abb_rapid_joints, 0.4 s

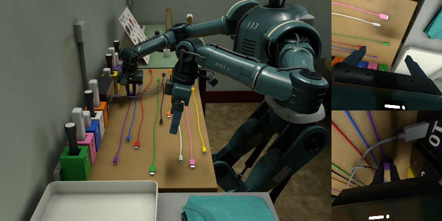R joints 72 34 -82 74 61 -96 137, 549 -281 17, 1 -34 -94, 99 -12 5, 16. L joints 85 74 -74 117 87 -90 34, 428 328 179, 21 -3 -98, 14 99 0, 110. Torso joints 316. Base. Camera 541 1215 638, -9 -90 -43, -99 11 -2
T_ROB_R: MoveAbsJ [72.1,34.1,-82.4,74.2,60.8,-96.1,137.2], vmax, fine, tool0;
T_ROB_R: g_MoveTo 15.8;
T_ROB_L: MoveAbsJ [85.0,73.7,-74.2,116.7,86.8,-90.4,34.1], vmax, fine, tool0;
T_ROB_L: g_MoveTo 110.0;
Set_torso [316.0];
Set_base [0.0,0.0,0.0];

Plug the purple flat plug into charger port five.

T_ROB_R: MoveAbsJ [77.6,38.6,-79.5,76.8,64.7,-103.3,132.2], vmax, fine, tool0;
T_ROB_R: g_MoveTo 0.0;
Set_base [0.0,-0.1,0.0];
